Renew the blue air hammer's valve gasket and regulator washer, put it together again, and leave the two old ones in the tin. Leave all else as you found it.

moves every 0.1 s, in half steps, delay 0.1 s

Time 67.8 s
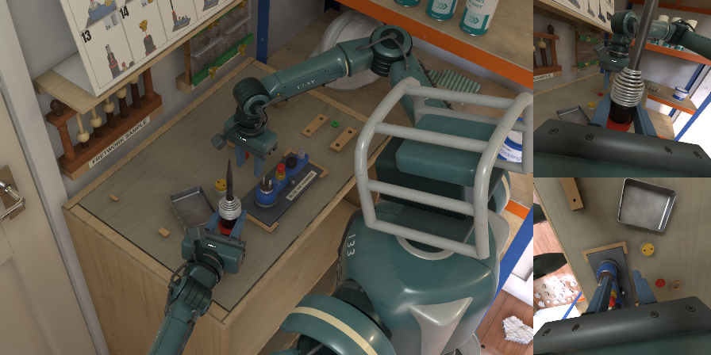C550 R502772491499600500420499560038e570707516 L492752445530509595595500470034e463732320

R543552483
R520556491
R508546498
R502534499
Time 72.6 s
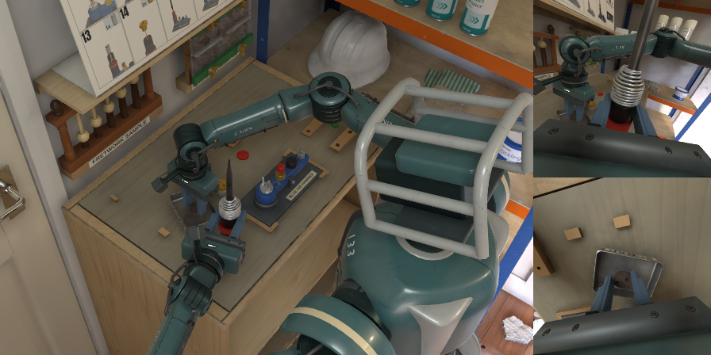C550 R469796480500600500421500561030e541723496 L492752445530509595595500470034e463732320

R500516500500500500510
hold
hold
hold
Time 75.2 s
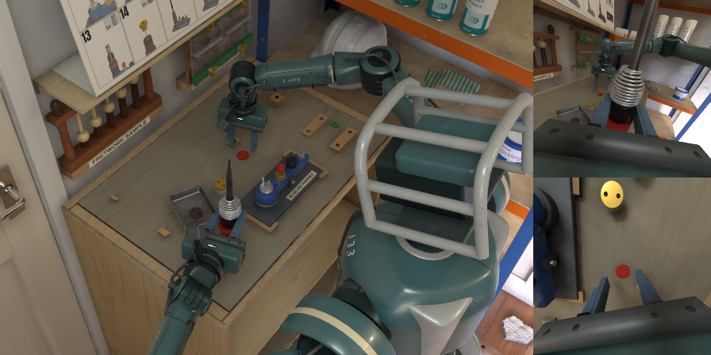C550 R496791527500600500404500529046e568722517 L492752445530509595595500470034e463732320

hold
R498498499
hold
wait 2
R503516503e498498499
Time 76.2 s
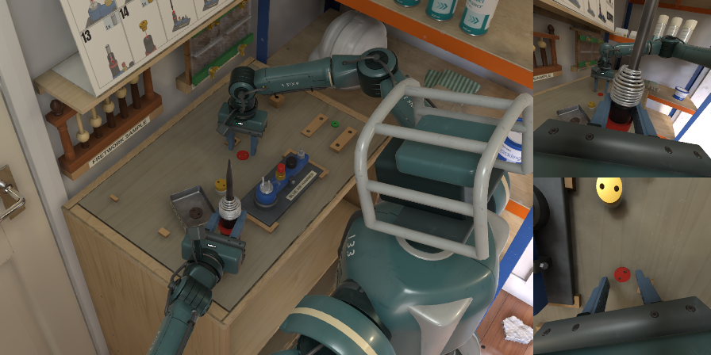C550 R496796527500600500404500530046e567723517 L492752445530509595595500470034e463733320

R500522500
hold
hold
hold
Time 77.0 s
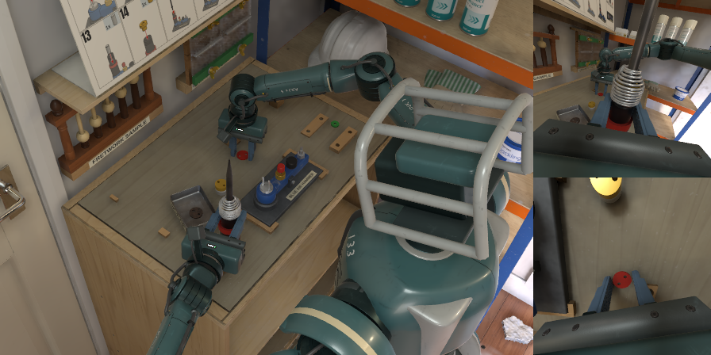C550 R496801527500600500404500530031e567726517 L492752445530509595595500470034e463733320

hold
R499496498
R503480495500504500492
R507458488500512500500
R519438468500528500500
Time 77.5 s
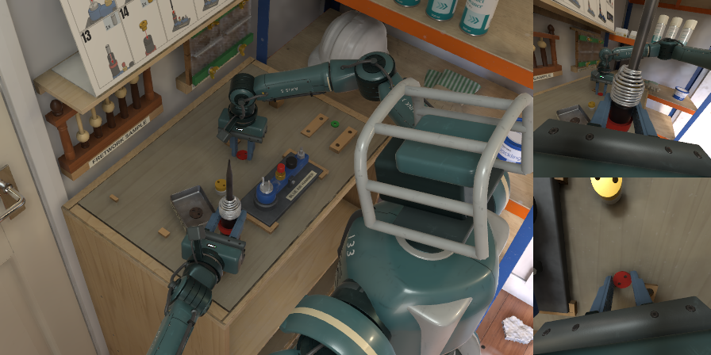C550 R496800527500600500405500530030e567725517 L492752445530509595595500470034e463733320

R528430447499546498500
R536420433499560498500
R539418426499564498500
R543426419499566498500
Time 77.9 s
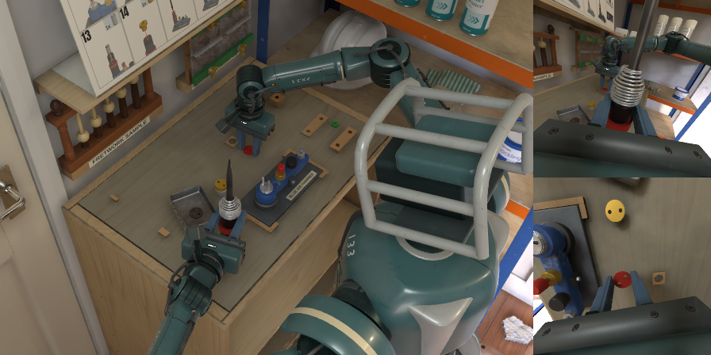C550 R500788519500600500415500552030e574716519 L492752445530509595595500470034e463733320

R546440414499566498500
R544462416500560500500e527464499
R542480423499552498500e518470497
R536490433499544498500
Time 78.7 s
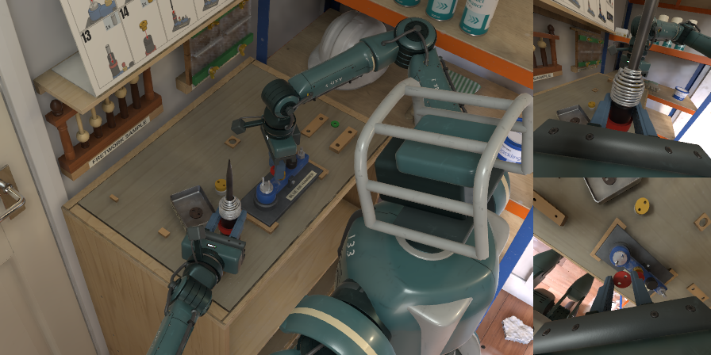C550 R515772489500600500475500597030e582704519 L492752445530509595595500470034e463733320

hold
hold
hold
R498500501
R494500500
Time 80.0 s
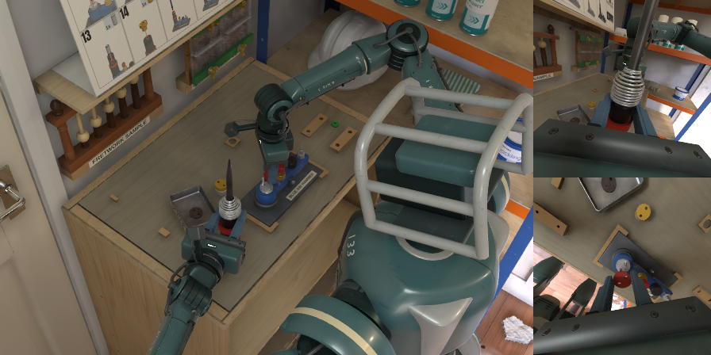C550 R511773488500600500478500598030e578705518 L492752445530509595595500470034e463733320

R490502501
R489504499
R494508500
R498510501
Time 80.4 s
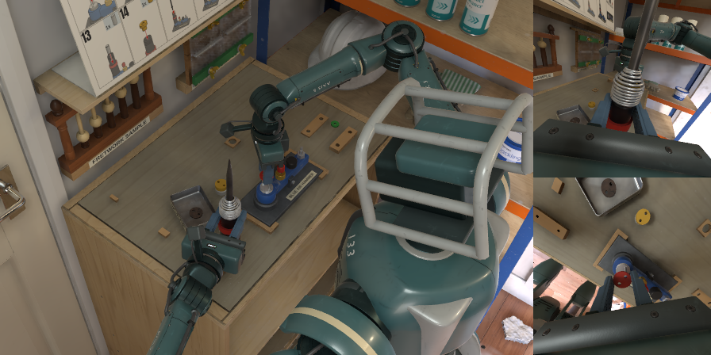C550 R509774488500600500478500597030e576706517 L492752445530509595595500470034e463733320

R500512500
R500512500
R502512499
R502510499
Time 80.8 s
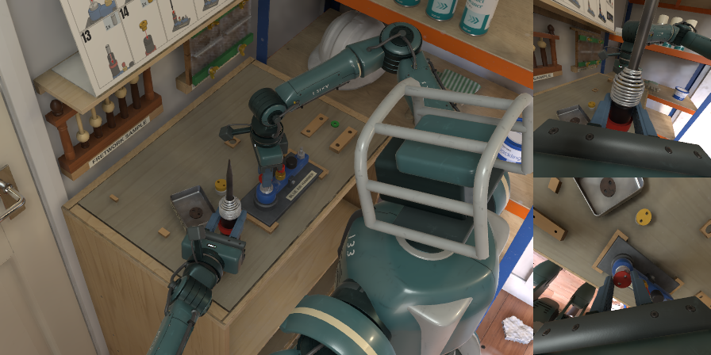C550 R509777488500600500478500598030e575707518 L492752445530509595595500470034e463733320

R502510499
R502512499
R502512499
R504512501
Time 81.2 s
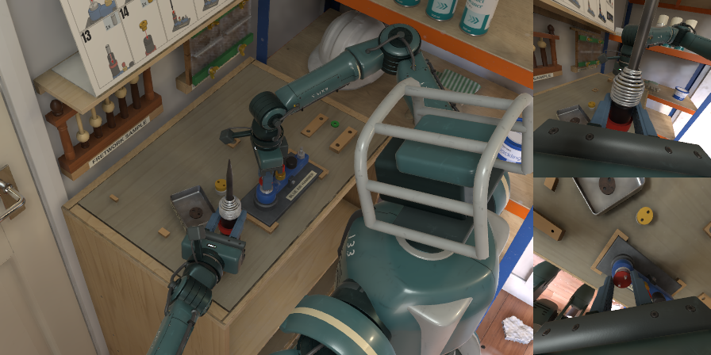C550 R509779488500600500478500598030e575708518 L492752445530509595595500470034e463733320

R504512501
R502512499
R502510499
R502510499
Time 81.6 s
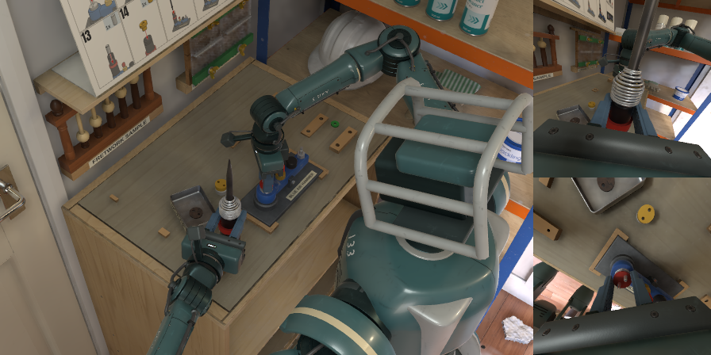C550 R509782488500600500478500598030e575709518 L492752445530509595595500470034e463733320

R502510499
R502510499
R500508500
R500500500
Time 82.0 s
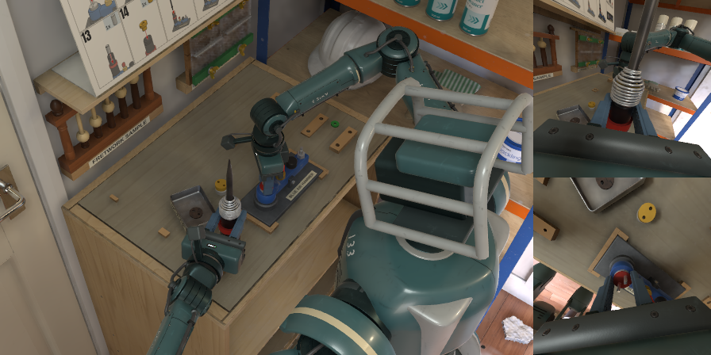C550 R509783488500600500478500598030e575710518 L492752445530509595595500470034e463733320

L500498500
hold
hold
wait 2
R500500500500500500511
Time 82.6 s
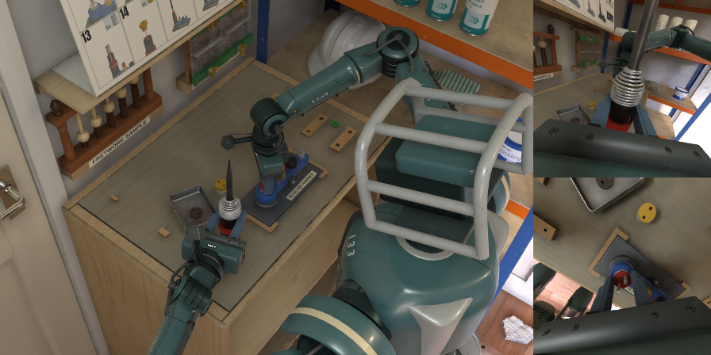C550 R509783488500600500478500598030e575710518 L492752445530509595595500470034e463733320

hold
hold
hold
R501496498
R500480500
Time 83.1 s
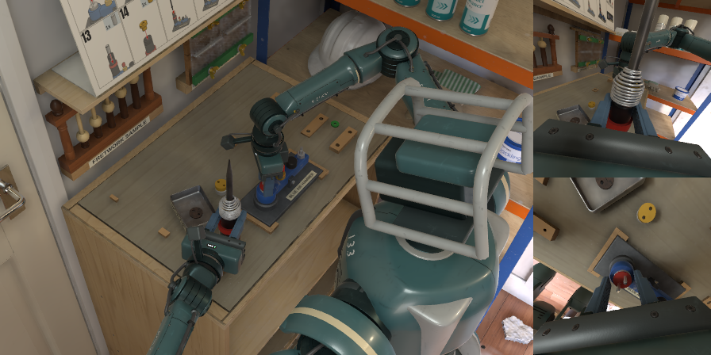C550 R509783488500600500478500598041e575710518 L492752445530509595595500470034e463733320

R496460501500498500505
R474448511500490500500
R447448520500478500500
R427476527500464500500
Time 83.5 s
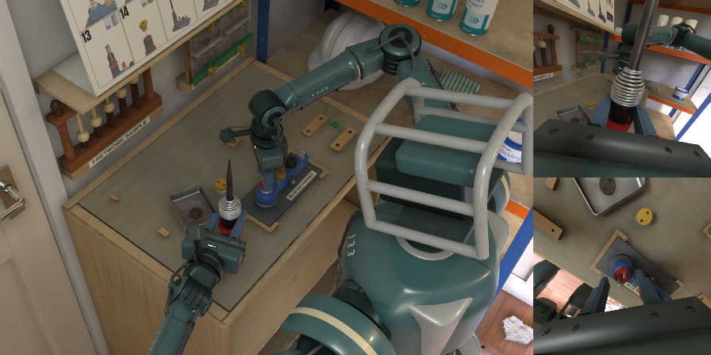C550 R507777489500600500475500597046e575708518 L492752445530509595595500470034e463733320

R419512531500456500500
R429544529501458502500
R443560521501462502500
R458560515501470502500
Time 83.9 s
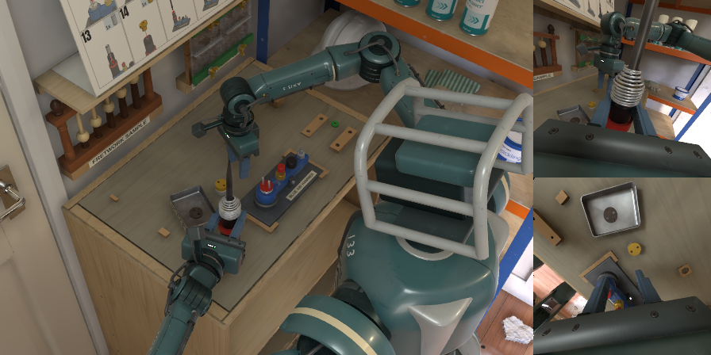C550 R492777495500600500450501586046e563711513 L492752445530509595595500470034e463733320

R468550512501476502500
R476536510501482502500
R481528507502486501500
R488516503
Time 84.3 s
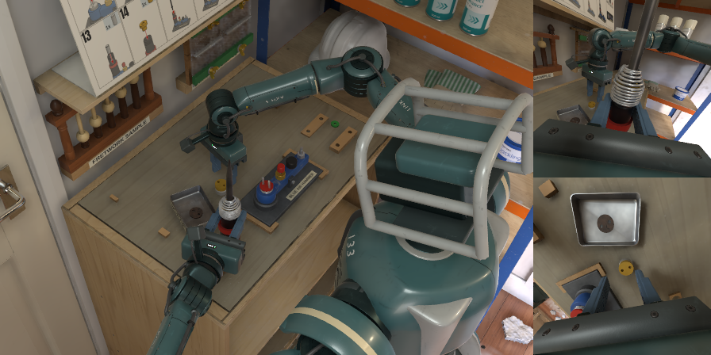C550 R485787498500600500435500576046e557718511 L492752445530509595595500470034e463733320

R498506501500498500500
hold
hold
R500516500
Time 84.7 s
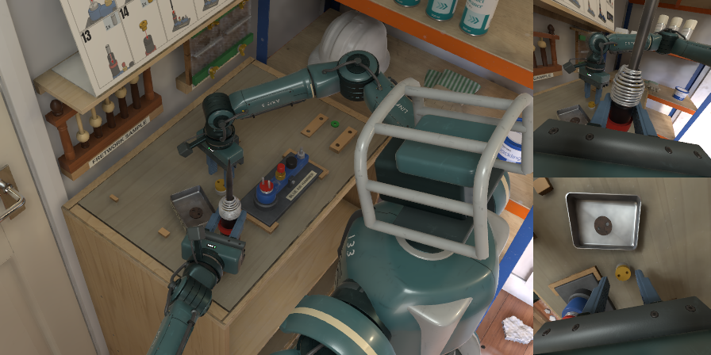C550 R483790498500600500432500573046e555719510 L492752445530509595595500470034e463733320

R499532502
R500540500e493512496
R500538500
R500530500
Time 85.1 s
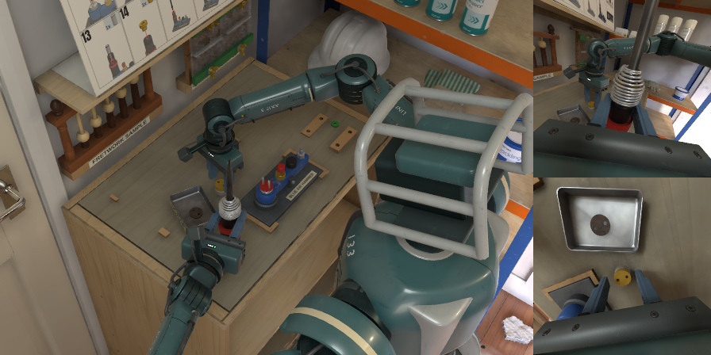C550 R483795498500600500432500574046e555722509 L492752445530509595595500470034e463733320

R502522499
R500510500
hold
R500500500
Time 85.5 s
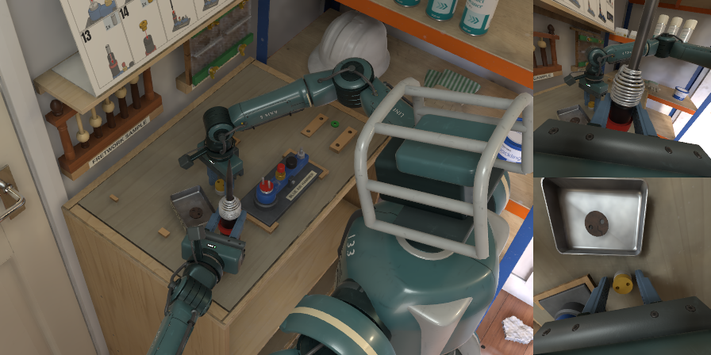C550 R483800498500600500432500574046e554724509 L492752445530509595595500470034e463733320

hold
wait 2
R500498500500500500474
hold
hold
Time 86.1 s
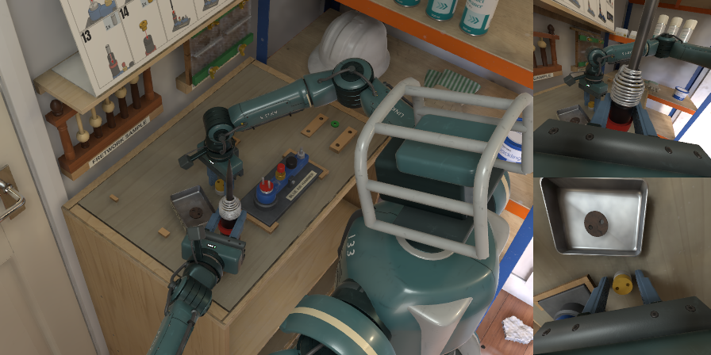C550 R483800499500600500432500574042e554724509 L492752445530509595595500470034e463733320

hold
hold
hold
R502488499
R504468499
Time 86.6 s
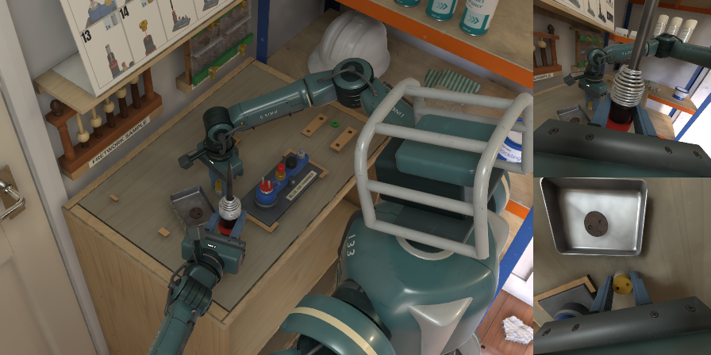C550 R483800499500600500432500574029e554724509 L492752445530509595595500470034e463733320

R506442498
R514422496
R525406493500498500500
R543398489
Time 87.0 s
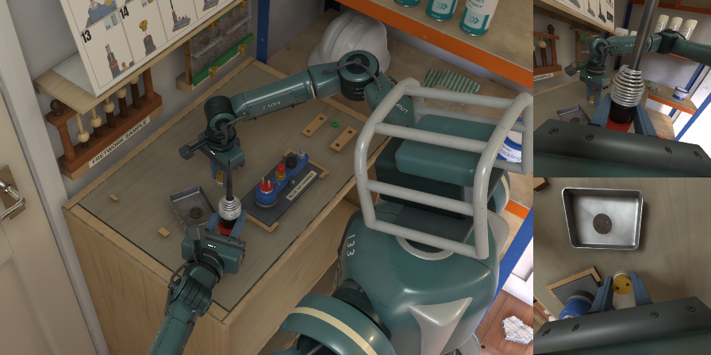C550 R484790498500600500432500573029e556718510 L492752445530509595595500470034e463733320

R560404484
R572418481
R578444482
R579478479
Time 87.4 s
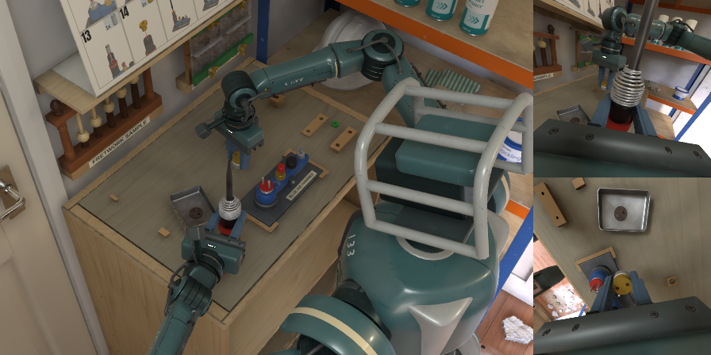C550 R496770495499600500431499573029e567708515 L492752445530509595595500470034e463732320

R574504481e556494518
R564516483e545498513
R546516488
R529520491
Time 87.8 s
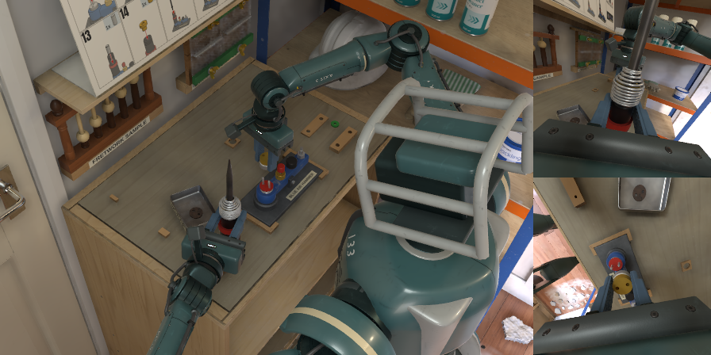C550 R510769491499600500431499573029e580706519 L492752445530509595595500470034e463733320

R514516496
R506510498499498498500
R502502499
R499500498500500500500
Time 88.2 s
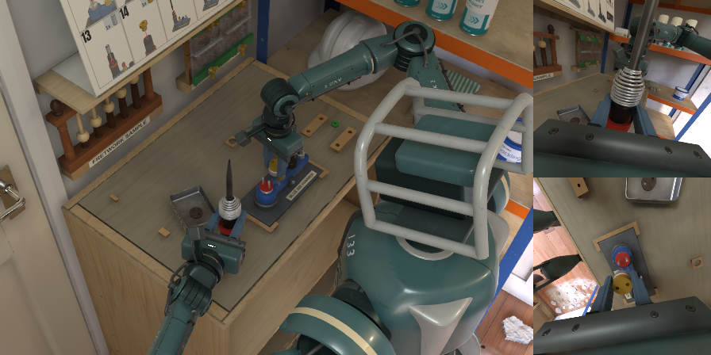C550 R514772490500600500431500572029e582707520 L492752445530509595595500470034e463733320

R500498500
R499498498
R495498497
R490500494
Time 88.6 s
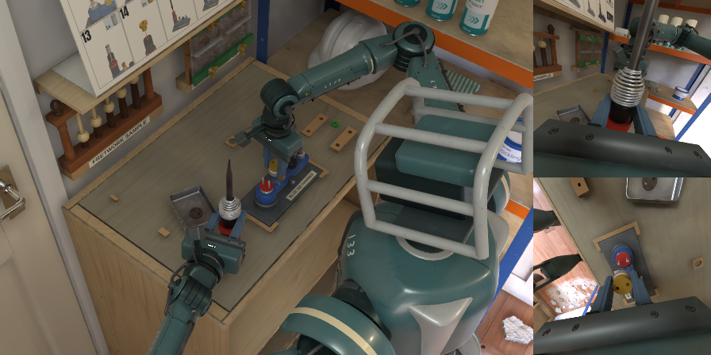C550 R514772490500600500431500572029e582707520 L492752445530509595595500470034e463733320

R488500493
R490500492500502500500
R490500494
R490500494
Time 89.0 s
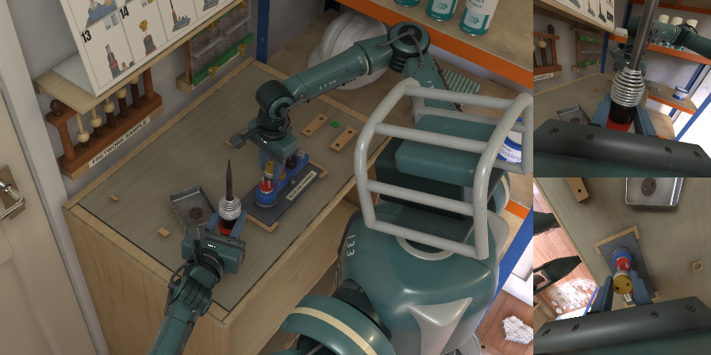C550 R512772489500600500432500573029e579707519 L492752445530509595595500470034e463733320

R490500494
R490502494
R493504496
R495506497
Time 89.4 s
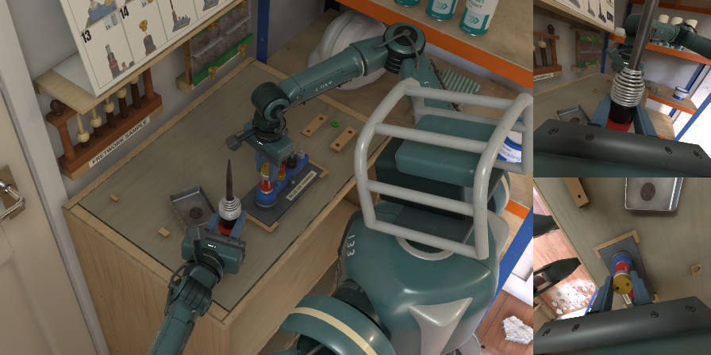C550 R510773488500600500432500573029e577707518 L492752445530509595595500470034e463733320

R498508499
R499510498
R500510500
R502510499
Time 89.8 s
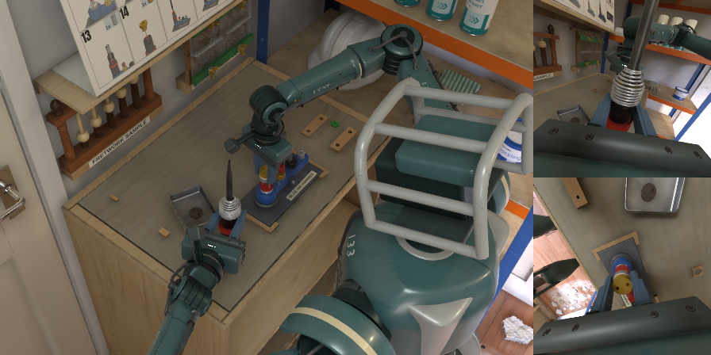C550 R509775488500600500432500573029e576708518 L492752445530509595595500470034e463733320

R500510500
R500510500
R500512500
R502512499
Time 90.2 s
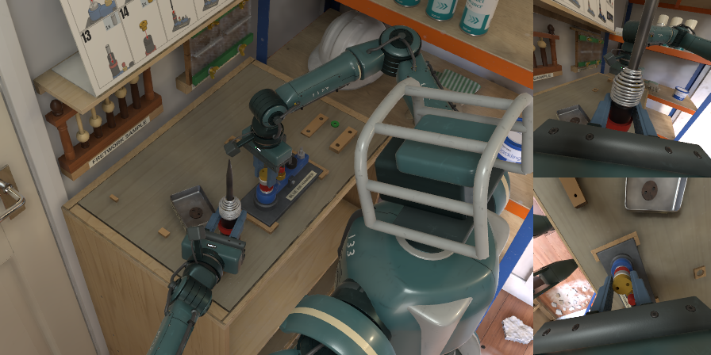C550 R509777488500600500432500573029e575709518 L492752445530509595595500470034e463733320

R502512499
R502510499
R504510499
R504510501
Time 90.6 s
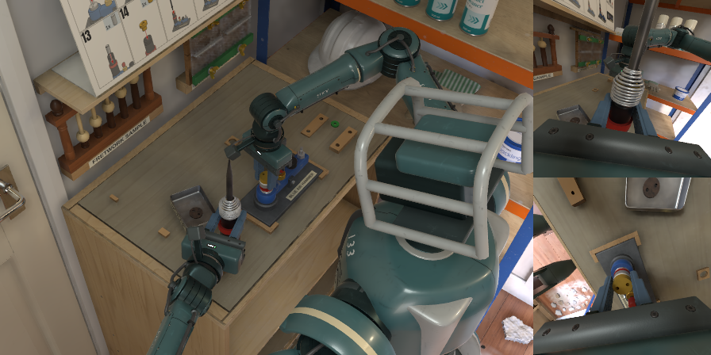C550 R509780488500600500432500573029e575711519 L492752445530509595595500470034e463733320

R500498500
R500494500
hold
hold
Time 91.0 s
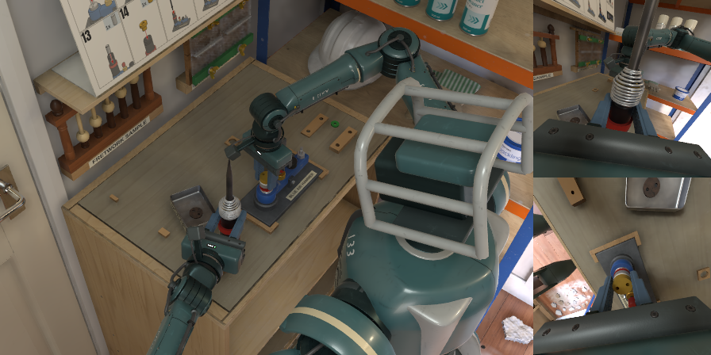C550 R509780488500600500432500573029e575711519 L492752445530509595595500470034e463733320

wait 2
R502500499
R502502499
R502506499
R502508499
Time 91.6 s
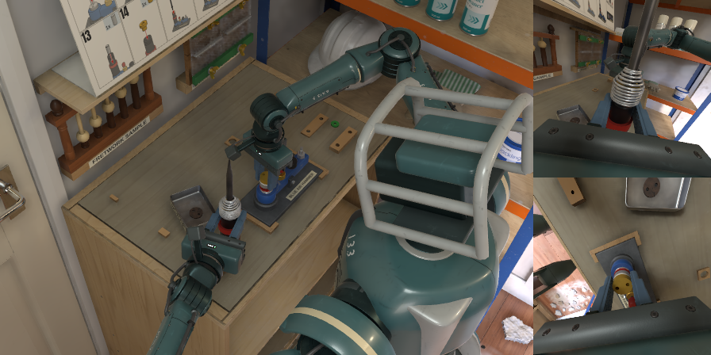C550 R509780488500600500432500573029e576711519 L492752445530509595595500470034e463733320

R502508499
R502508499
R502508499
R502506499
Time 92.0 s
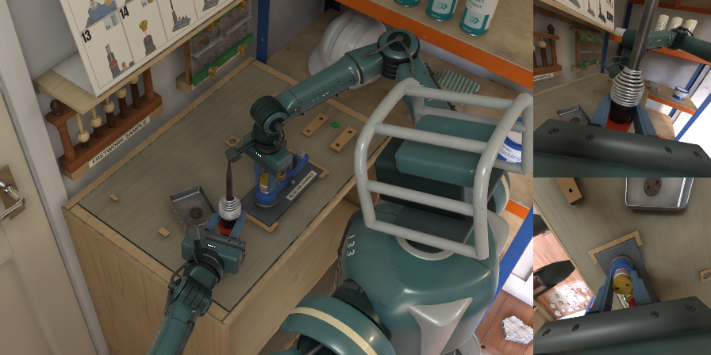C550 R509781488500600500432500573029e575712519 L492752445530509595595500470034e463733320

hold
hold
R500500500
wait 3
R500500500500500500512
hold
hold
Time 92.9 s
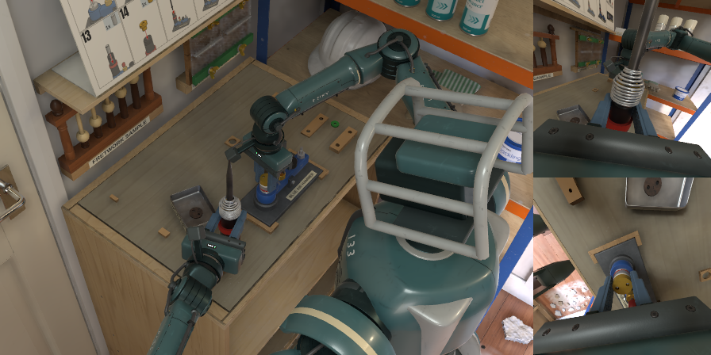C550 R509781488500600500432500573029e575712519 L492752445530509595595500470034e463733320

hold
R502492499500502500500
R502472499500504500500
R503456503500516500492
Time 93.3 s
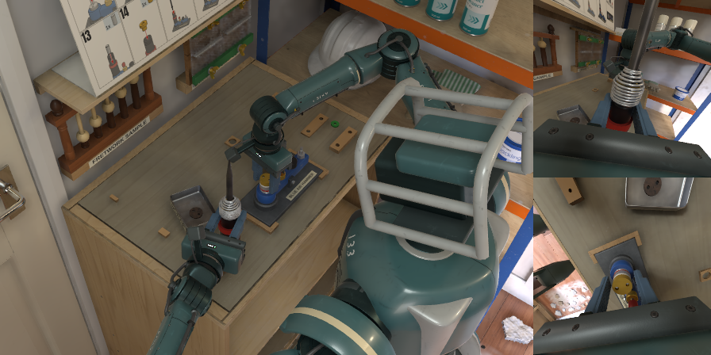C550 R509781488500600500432500573041e575712519 L492752445530509595595500470034e463733320

R508456508500546500500
R512466515500578500500
R515476519502596499500
R516484521502602499500e521482501
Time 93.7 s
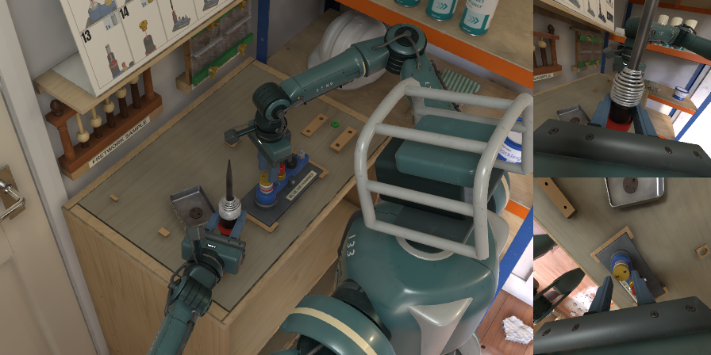C550 R511773490500600500458500591033e579708519 L492752445530509595595500470034e463733320

R518492520502602499500e521482501
R518496522500604500500e523488502
R518500522500604500500e521494503
R518502522500604500500e521496503
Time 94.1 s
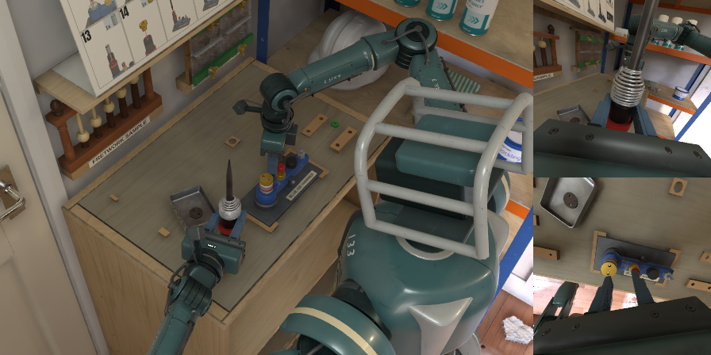C550 R514771494500600500529500596033e583705519 L492752445530509595595500470034e463732320

R518502522501604498500e521494503
R518504522501604498500e519494501
R519504524502604499500e521494501
R518502522502604499500e523494502
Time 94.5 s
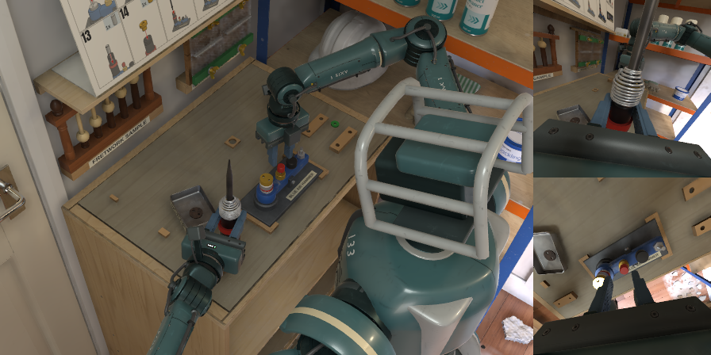C550 R517771498500600500581500558033e588704520 L492752445530509595595500470034e463733320

R518502522500604500500e523496502
R518502520500600500500e521496501
R516504521502592499500
R515502519501580498500
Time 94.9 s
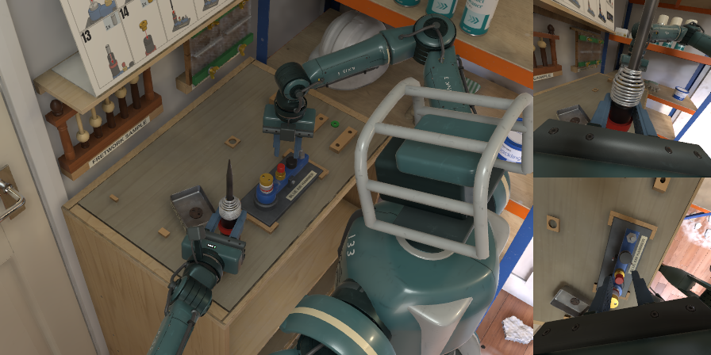C550 R521772503500600500598500479033e593703520 L492752445530509595595500470034e463733320

R512502515500568500500
R509502512500556500500
R508502508500542500500
R505500505502528499500
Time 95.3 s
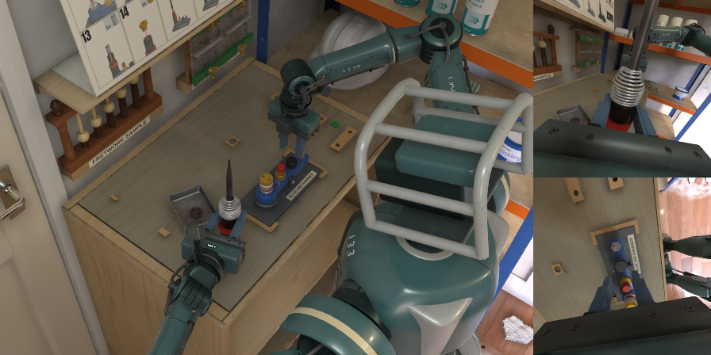C550 R524773506500600500575500434033e596703521 L492752445530509595595500470034e463733320

hold
R500500500500504500500
hold
hold
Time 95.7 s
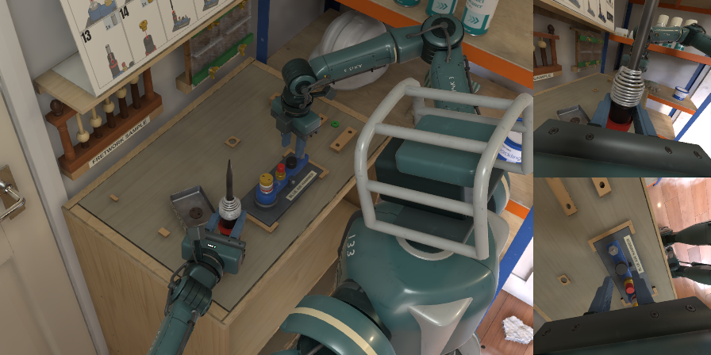C550 R525773507500600500566500425033e596703521 L492752445530509595595500470034e463733320

R502514501500514500500
R502530501500530500500
R504540501500528500500
R502540499500518500500e490504501
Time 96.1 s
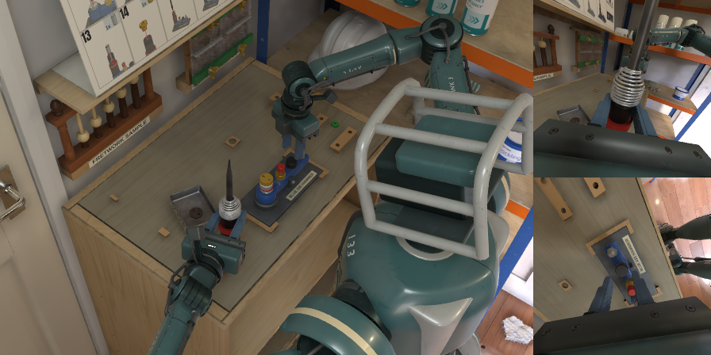C550 R525776507500600500558500418033e596704521 L492752445530509595595500470034e463733320

R502534499e490504501
R500524500
hold
hold
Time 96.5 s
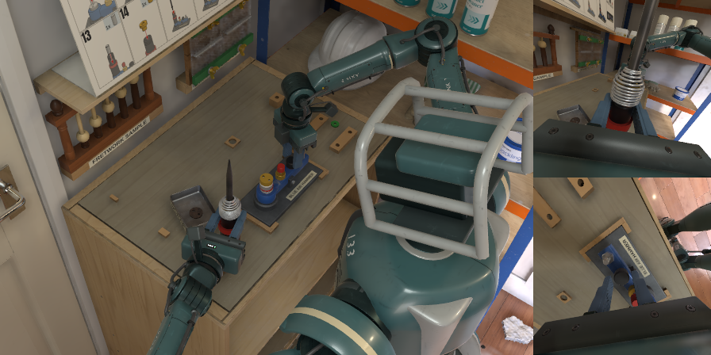C550 R525783507500600500551500414033e595705521 L492752445530509595595500470034e463733320

hold
R500500500500500500485
hold
hold
hold
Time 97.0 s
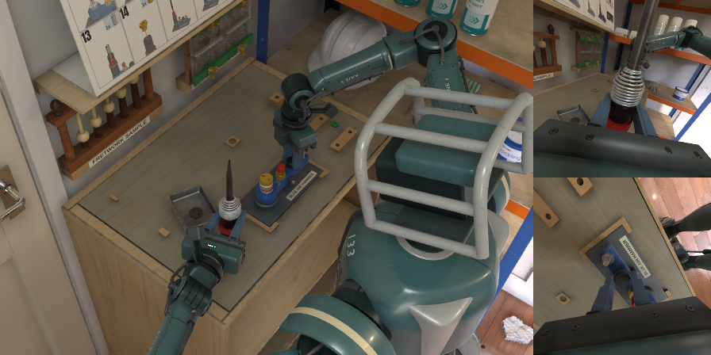C550 R525783508500600500551500414026e594706521 L492752445530509595595500470034e463733320

hold
R502500499500500500492
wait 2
R502500499500476500500
R502500499500450500500
R502500499500418500500
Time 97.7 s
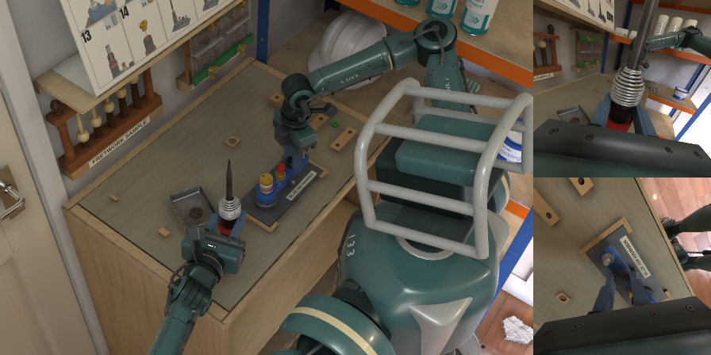C550 R525783508500600500556500417025e595706521 L492752445530509595595500470034e463733320

R501500498500394500500
R501500498498382501500e502504501
R501500498498382501500
R501500498498382501500
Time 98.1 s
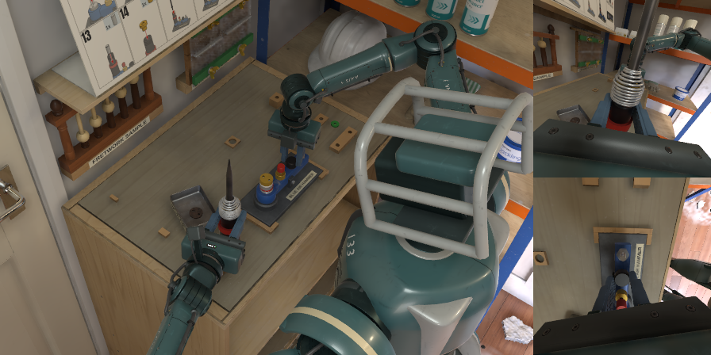C550 R525783508500600500596500471025e595707522 L492752445530509595595500470034e463733320

R501500498498382501500
R501500498498380501500e502504501
R501498498498380501500
R501498498499382502500
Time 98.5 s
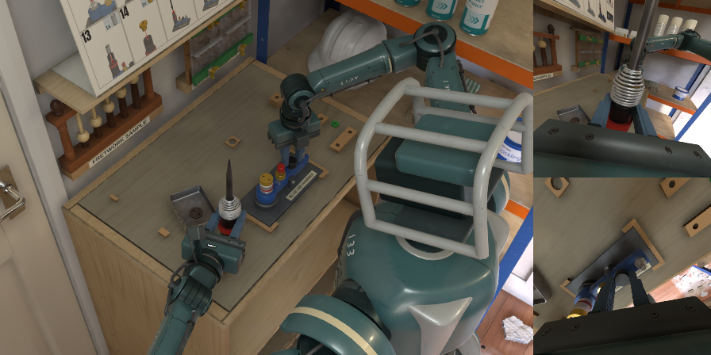C550 R525783508501600500585499553025e595709522 L492752445530509595595500470034e463733320

R501498498499382502500
R501498498496382501500e504504501
R501498498496382501500
R501498498498382501500
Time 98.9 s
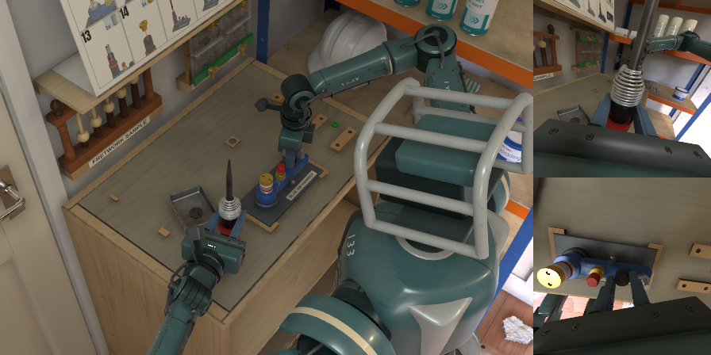C550 R525783508500600501517499599025e595710522 L492752445530509595595500470034e463733320

R502500499498380501500e502504501
R502500499498380501500
R502498499498382501500
R502498499498382501500
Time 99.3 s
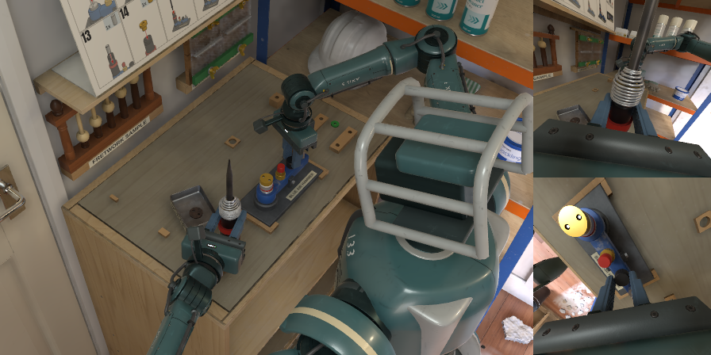C550 R525783508499600501437499578025e596711523 L492752445530509595595500470034e463732320

R502498499498382501500e500502500
R502498499500382500500
R502498499500380500500
R502498499500380500500
